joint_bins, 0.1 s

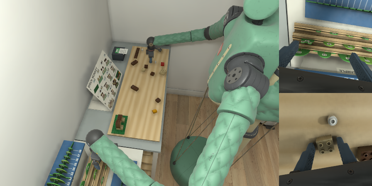R joints 4 49 -18 85 50 -77 -6, 618 -612 791, 0 0 -100, -23 97 0, 48. L joints 31 65 -44 105 67 -85 31, 671 494 1029, 0 0 -100, 0 100 0, 110. Torso joints 945. Base. Camera 358 891 2112, 16 -62 -77, -97 -23 -1

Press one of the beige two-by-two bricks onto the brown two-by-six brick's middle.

128 128 128 128 128 128 128 18 128 128 128 128 128 128 128 255 128 128 128 128
